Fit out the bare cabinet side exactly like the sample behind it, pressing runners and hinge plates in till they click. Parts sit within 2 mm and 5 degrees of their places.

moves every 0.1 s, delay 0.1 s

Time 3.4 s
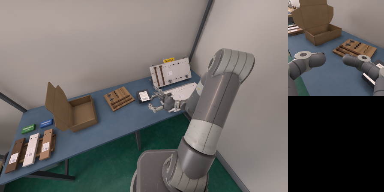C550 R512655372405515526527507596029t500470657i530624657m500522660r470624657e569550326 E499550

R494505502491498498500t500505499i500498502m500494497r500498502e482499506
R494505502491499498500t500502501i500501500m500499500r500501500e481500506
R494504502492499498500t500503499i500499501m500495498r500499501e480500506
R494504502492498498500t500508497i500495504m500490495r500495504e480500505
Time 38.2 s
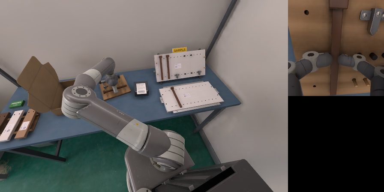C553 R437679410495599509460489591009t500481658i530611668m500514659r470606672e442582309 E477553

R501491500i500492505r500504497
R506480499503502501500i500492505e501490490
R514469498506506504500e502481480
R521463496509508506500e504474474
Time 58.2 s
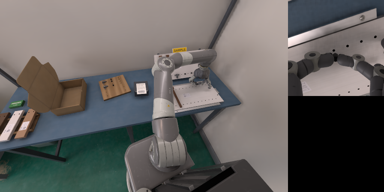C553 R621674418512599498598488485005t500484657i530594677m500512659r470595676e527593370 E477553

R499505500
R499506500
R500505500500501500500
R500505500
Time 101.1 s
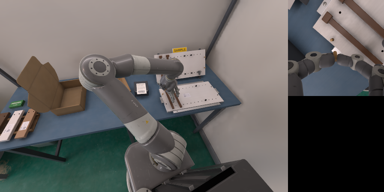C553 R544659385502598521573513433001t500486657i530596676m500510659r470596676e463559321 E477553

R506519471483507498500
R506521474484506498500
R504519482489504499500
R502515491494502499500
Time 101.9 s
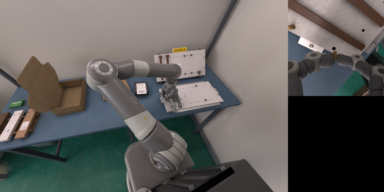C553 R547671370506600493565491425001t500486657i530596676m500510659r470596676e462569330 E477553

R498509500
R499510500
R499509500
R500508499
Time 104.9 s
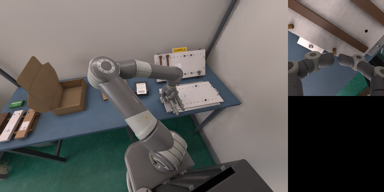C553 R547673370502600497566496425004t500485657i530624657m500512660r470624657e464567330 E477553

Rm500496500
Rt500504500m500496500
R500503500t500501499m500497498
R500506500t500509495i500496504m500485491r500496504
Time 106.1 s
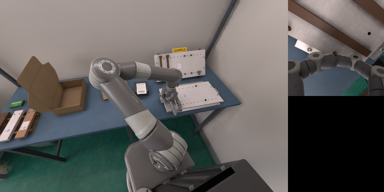C552 R547677371503600498566497425000t500491653i530608670m500507656r470609669e464570333 E477553

Rt500517492i500493504m500470481r500494503
Rt500499505i500520486m500503504r500518486
R500510499
R500510498
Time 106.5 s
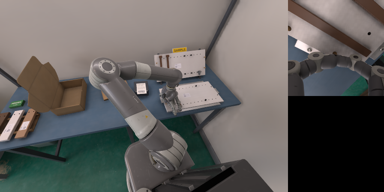C552 R547677371502600498566497425000t500491653i530613666m500508656r470614665e464569333 E477553

R501510497m500504505
Rm500505505
Rt500496505
Rt500503500i500497503m500490497r500498502
Rt500511495i500493506m500478487r500495504
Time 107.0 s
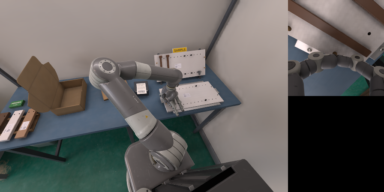C552 R547677371502600498566497425000t500491653i530624657m500510656r470624657e464569333 E477553

R501508498t500517490i500493506m500470479r500493506
R500498500t500516491i500492506m500471480r500492506
R499487503501499500500t500516492i500494505m500472481r500494505
R494477510506496500500t500510495i500499501m500480487r500499501
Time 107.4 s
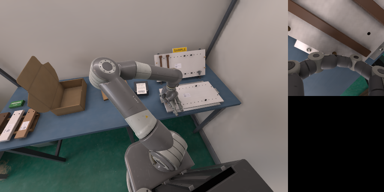C553 R547676370502600497566496425000t500491653i530617663m500507656r470618662e464569332 E477553

R488473516511493499500t500498501i500506495m500497498r500506496
R484477520514491499500t500489504m500510503r500509493
R483481521515491498500t500489504i500509492m500512503r500507494
R483483522516491498500t500491503
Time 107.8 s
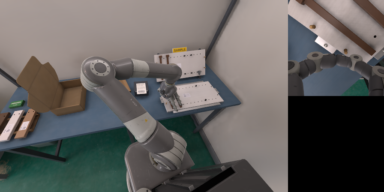C553 R543666377503599512573506432000t500488655i530617663m500509657r470621660e461562322 E477553

R482485522516490497500
R482487522515490497500e488499477
R481487522515490496500
R478488523515489496500
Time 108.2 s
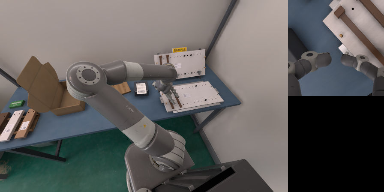C553 R535659387503594535583517446016t500479658i530623659m500519660r470625657e456559311 E477553

R476489523514489496500
R473490524512488495500
R468492525510486494500
R464494524508484494500
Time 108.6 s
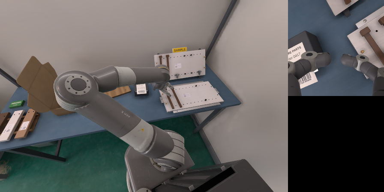C553 R524654398502584554592520466017t500479658i530623659m500519660r470625657e451561302 E477553

R462497522505483495500
R460499521503483495500
R459500521503483495500
R458501520503483495500
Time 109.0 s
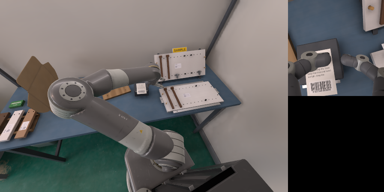C553 R507652409494580560599513492017t500479658i530623659m500519660r470625657e448563298 E477553

R459501520503483494500
R460502521503483494500e493511502
R459503521502484493500
R460505521499485492500
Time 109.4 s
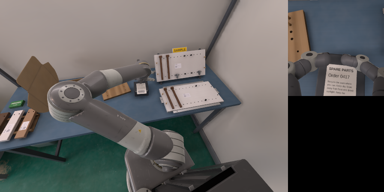C553 R489653418486578561598503518017t500479658i530623659m500519660r470625657e446567298 E477553

R461507520497485491500
R464508519494487490500
R466508517491489489500
R469508516490490489500e497517519
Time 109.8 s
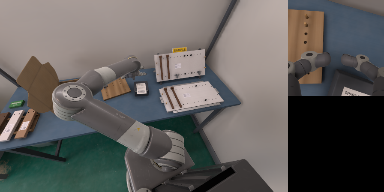C553 R471656427485583553591491540017t500479658i530623659m500519660r470625657e444572302 E477553

R471509515489491490500e498520522
R472511514488491490500
R474511514487492490500
R475511514487492490500
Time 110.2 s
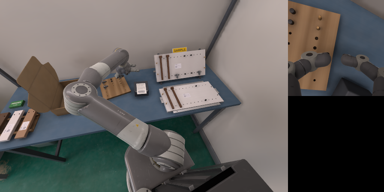C553 R458660433493593536582485555017t500479658i530623659m500519660r470625657e444580312 E477553

R475513514487492491500
R477515513488492492500
R480516512489493493500
R485516508492495496500
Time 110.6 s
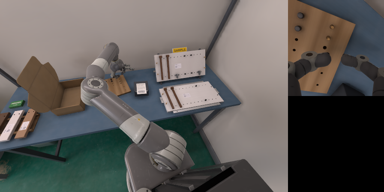C553 R448666439505599517573485567017t500479658i530623659m500519660r470625657e449590329 E477553

R492514505496497499500
R496509502499498500500
R497503500
hold
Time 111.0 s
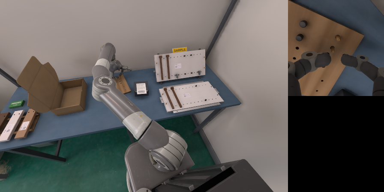C553 R444672441509599509569488571017t500479658i530623659m500519660r470625657e454597338 E477553

hold
R500503500
R499507500
R499510500
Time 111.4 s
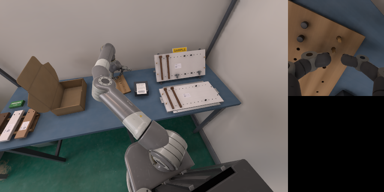C553 R443673441508599509569488572017t500479658i530623659m500519660r470625657e454597337 E477553

R500511500
R500510500
R500508500
R500504500
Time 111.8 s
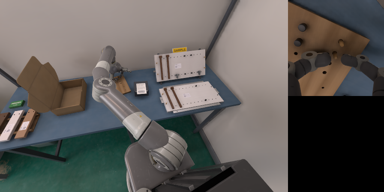C553 R443678441508599509569488572017t500479658i530623659m500519660r470625657e453599338 E477553

hold
hold
Rt500505500i500502498m500496500
Rt500506500m500495500
hold
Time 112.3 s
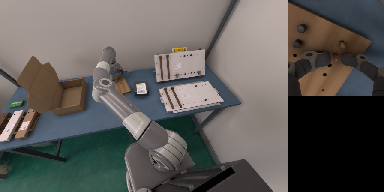C553 R443679441508599509569488572016t500480658i530623659m500518660r470625657e453600337 E477553

Rt500504500m500495500
Rt500503500m500495500
Rt500501500m500499500
Rt500507495i500501499m500487492r500497503
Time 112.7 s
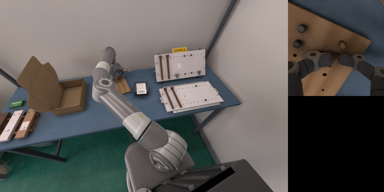C553 R443679441508599509569488572005t500485658i530622659m500513660r470625657e453600337 E477553

Rt500516488i500497502m500474481r500493506
Rt500522483i500494505m500466472r500493506
Rt500521485i500493506m500468475r500492506
Rt500522484i500494504m500466474r500492506
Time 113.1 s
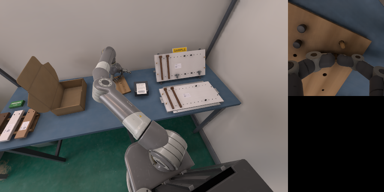C553 R443679441508599509569488572001t500486657i530616664m500511658r470619662e453600337 E477553

Ri500495503r500492506
R501500500i500495503r500492505
R501499500i500493504r500492505
R501493500i500492504r500492505
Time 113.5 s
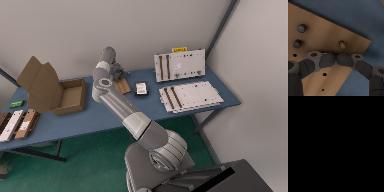C553 R443679441508599509569488572001t500487657i530609669m500511659r470610668e453600337 E477553

R502486500i500493504r500492505e500496498
R510479497504500502500i500494503r500493504e492484484
R518476492508499504500i500494503r500496502e485472469
R523476488512499505500e483468461
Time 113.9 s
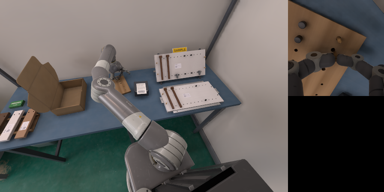C553 R445673440507599512569487571001t500487657i530600674m500511659r470600674e452596334 E477553

R525480487513499505500e486470460
R528483487514499505500i500497501r500498500e490471462
R533483486515499506500e495469463
R539484485516499506500r500497501e500467466
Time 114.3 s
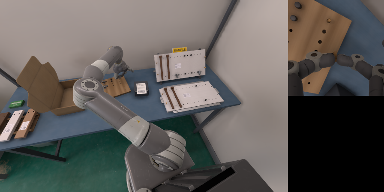C553 R456664436498595531569479570001t500487657i530596676m500511659r470598675e446582317 E477553

R546485485516500505500e506467473
R550487486514500503500e511469481
R552490488512500501500e513474490
R553492491509501499500e514480499
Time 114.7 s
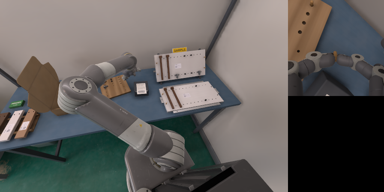C553 R474657430490585552570468564001t500487657i530594677m500511659r470595676e449567306 E477553

R553494493506501498500e513485506
R553497494505501497500e512490511
R553498495503501496500e511494514
R553499497502501495500
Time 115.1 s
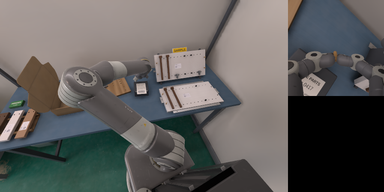C553 R498654426492578562570460560001t500487657i530594677m500511659r470595676e455560307 E477553

R553500498501501494500
R553501498499502493500
R552501498499502494500
R552501498500502494500
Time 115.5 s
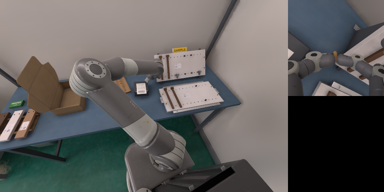C553 R522654425500578563567453558001t500487657i530594677m500511659r470595676e460558316 E477553

R554501497500502494500
R553501497499502494500
R553501497499502493500e516506525
R552502497499502493500e516508525
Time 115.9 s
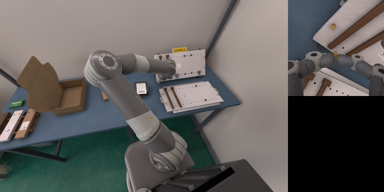C553 R545654424508578562564448557001t500487657i530594677m500511659r470595676e468558327 E477553

R551502497499502494500e519508526
R552502497499502494500
R554502497499502493500
R554502496499502493500
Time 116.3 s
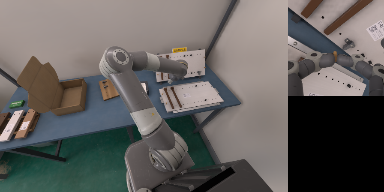C553 R569655422517578560560443556001t500487657i530594677m500511659r470595676e477562338 E477553

R552502496498502494500
R551503497497501494500
R552504497497501495500
R553503496496502496500e533513522
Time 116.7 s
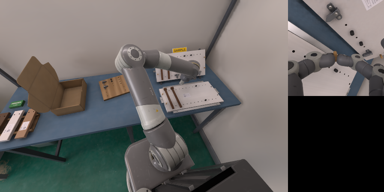C553 R592657421526578557555439557001t500487657i530594677m500511659r470595676e489565349 E477553

R553504496494502498500e536514522
R552504497492501499500e541513520
R553505497490500501500e547513519
R552505497489500504500e552516517
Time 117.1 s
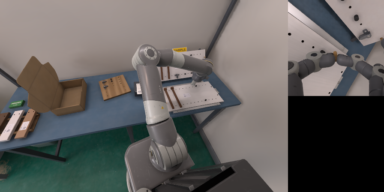C553 R616658419529582549555443562001t500487657i530594677m500511659r470595676e506570358 E477553

R549506498487500506500e557519514
R544507498485500508500e560522511
R538507499485500509500e560524507
R534508499486500509500
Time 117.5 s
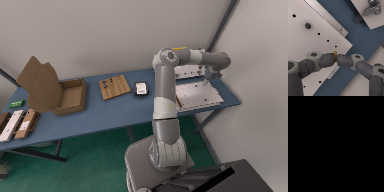C553 R638661418521593531559463572001t500487657i530594676m500511659r470595676e531579365 E477553

R530510499488500507500
R527511499490500506500
R520513500492499506500
R513514500495499504500
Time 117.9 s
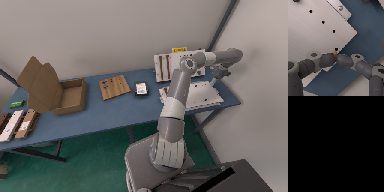C553 R651666416509599512562485577001t500487657i530594676m500511659r470595676e556590364 E477553

R506511501
R501504501500500500500
hold
hold
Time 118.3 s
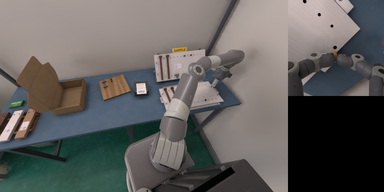C553 R655671416505600507563492578001t500487657i530594676m500511659r470595676e566596362 E477553

hold
hold
R499504502
R499509503
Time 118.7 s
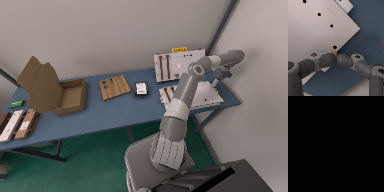C553 R655671416505600507563491578001t500487657i530594676m500511659r470595676e566596362 E477553

R499511502500499500500
R500509500
R500507500
R500506500
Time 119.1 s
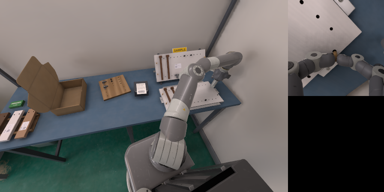C553 R654675417505600507562491578001t500487657i530594676m500511659r470595676e566598362 E477553

R500506500
R499506500
R499507500
hold
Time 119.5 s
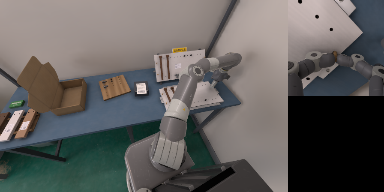C552 R655676417506600507562491578001t500487657i530594676m500511659r470595676e566599363 E477553

hold
R500507499
R500507498
R501508499
R501502502
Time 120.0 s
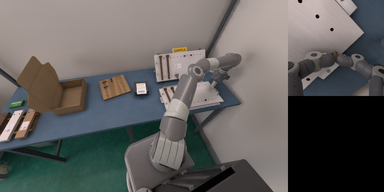C553 R655677417505600507562491578001t500487657i530594676m500511659r470595676e566599363 E477553

R500502503
R498502503
R497502502
R497502500500500500500
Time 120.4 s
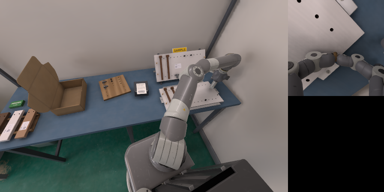C553 R655677417505600507562491578001t500487657i530594676m500511659r470595676e566599363 E477553

R498502500
R499502501
hold
hold
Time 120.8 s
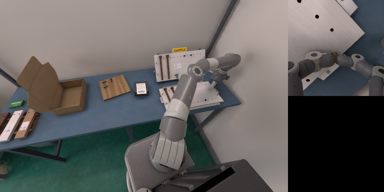C553 R654677417506600507562491578001t500487657i530594676m500511659r470595676e565599363 E477553

R499501501
R499500501t500517488m500473481
R499499501t500506497m500489495
Rt500499500m500500501
Rt500498500m500502500
R500500500t500497499m500503499
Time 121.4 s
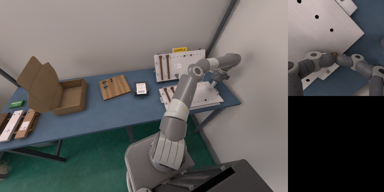C553 R654677417506600507562491578002t500486658i530594676m500511660r470595676e566599363 E477553

Rt500496499m500503499
hold
Rt500498500i500504498m500502500r500504498
R501499499t500499501i500516492m500502501r500516492
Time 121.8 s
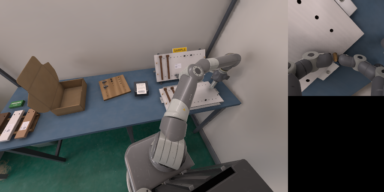C553 R654677417505600507562491578010t500481657i530594676m500515659r470595676e566599363 E477553

R502492500498500502500i500520489r500517491
R503485501496500503500i500519488r500516490
R503489500497500502500i500514489r500513491
R500496500499500501500i500511492r500512491
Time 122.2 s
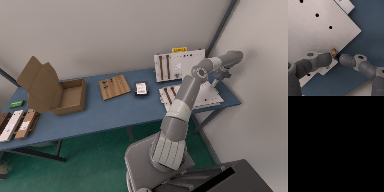C553 R655673417503600503562496578013t500481658i530615665m500516660r470614666e570600361 E477553

Ri500507494r500509493
Rt500504500i500504496m500496500
Rt500505500i500502498m500495500r500502498
Rt500505500m500495500
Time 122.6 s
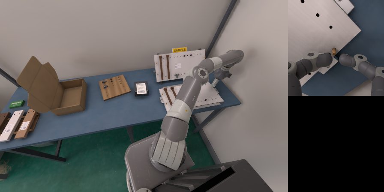C553 R655673417502600503562496578009t500482658i530623657m500515660r470624658e572600360 E477553

Rt500504500m500495500
Rt500504500m500495500
Rt500504500m500496500
R499500501t500504500m500497500
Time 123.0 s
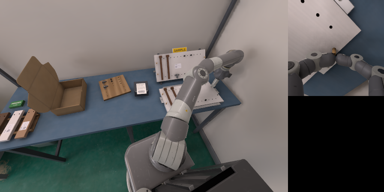C553 R655673417502600503562496578000t500487658i530625656m500509660r470624657e572600360 E477553

R500503501t500501499i500499501m500496498
R500507500t500501499i500496503r500495504
R500509499i500495504m500496498r500493506e499508503
R500511500t500501500i500495504r500492506e499508502
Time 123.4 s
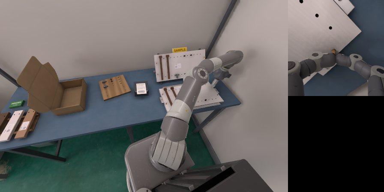C553 R655674417502600503562496578000t500489657i530622658m500508660r470622659e572600360 E477553

R500513500t500508496i500497503m500485491r500493505e500507502
R500515500t500505498i500497503m500489494r500495504
R499518500t500502500i500496503m500493497r500498502
R499519500t500501502i500496503m500495499r500501500
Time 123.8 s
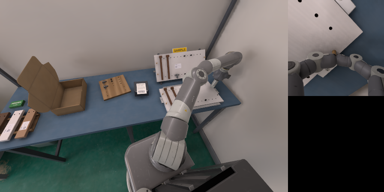C552 R656676418503600503562496578000t500490655i530618662m500508658r470614665e572602361 E477553

Ri500499501r500502498
R500517501m500494500r500502498
Ri500502499r500503498
hold
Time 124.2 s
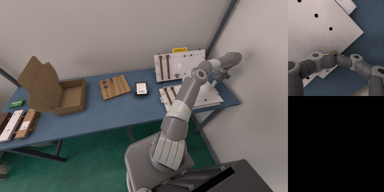C552 R656677418503600503562495578000t500490654i530617664m500508658r470616664e572603361 E477553

R500514501
R499502500r500502499
R498489498500500500500r500502498
R493480493502499498500t500498502i500502498m500498499r500503497
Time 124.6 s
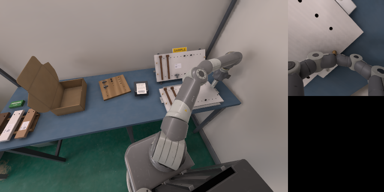C553 R655676417502600503562496578000t500489656i530618663m500508660r470619662e571602360 E477553

R488476488504497497500t500494501i500505496m500506500r500505496
R485478486505497497500t500491501i500506494m500511500r500505496
R484480483506497496500t500492501i500505496r500505496e459468505
R482478478506496494500r500504496e455466502
